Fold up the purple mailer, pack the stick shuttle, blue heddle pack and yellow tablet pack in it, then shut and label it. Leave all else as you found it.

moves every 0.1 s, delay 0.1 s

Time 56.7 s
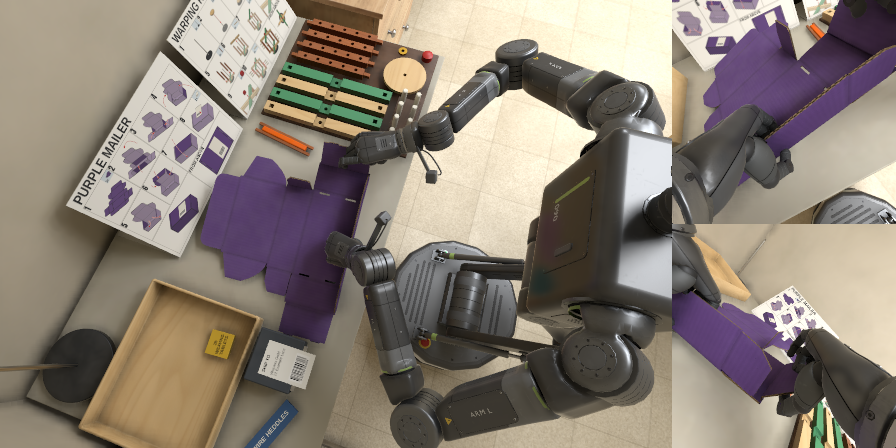C571 R511719359451587503415452479029t506516609i516578607m506543574r490541565l478539559e612695417 L509741316526593525591485461000t516467608i520453604m506455563r489457556l478459551e541703217

R499500483
Rt521508490r500496501
Rl502501502
hold
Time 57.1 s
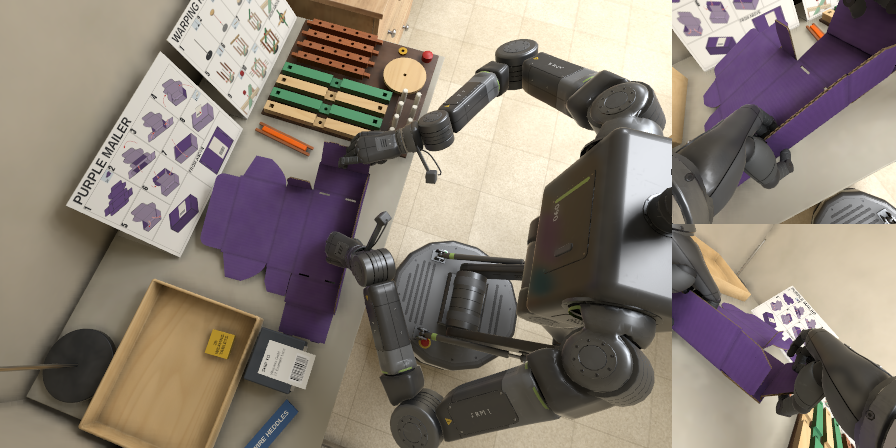C571 R511719359451587503414453479029t507516609i516578607m506543574r490540565l478538559e611695417 L509741316526593525591486461000t516467608i520453604m506455563r489457556l478459551e541703217

Rr501496501
hold
R501504491491503500500l502501502 L506504509500501498500
R505511507484504500500t521509490 L512507516500502497500
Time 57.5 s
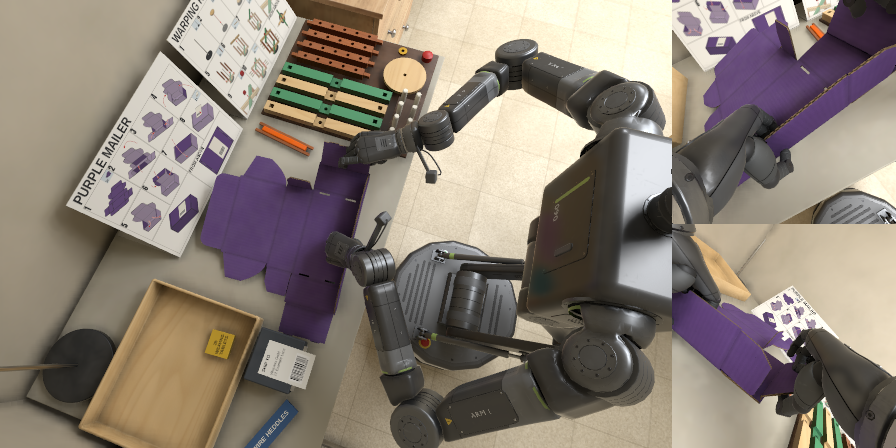C571 R511719359451587503415452479029t508516609i516578607m506543574r490540566l478539559e613695418 L509741316526593525591485461000t516467608i520453604m506455563r489457556l478459551e541703217

R509516516482505500500l502500501 L517510523500502497500
R510516515487506500500l502500501 L522512527500502496500
R510515509493506500500t515506491e516506499 L522513526
R509514506495506500500t514505492 L519514521
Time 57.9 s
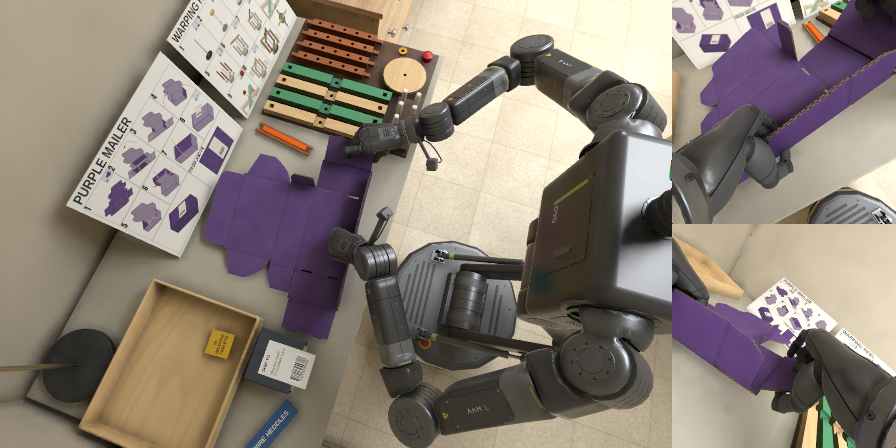C571 R514726369451587494414450490026t515519608i516578607m506543574r491538565l479539560e624693421 L513743320528593525591484461000t516467608i520453605m506455563r489457556l478459551e541706223

R508518505495508500500t514504492r500498502 L516515517
R508528506495511500500t513503493l502501500 L514515515
R507535503496512499500t512502494r499499501 L513514513
R505536496496511499500r499499501l501500499 L510509510
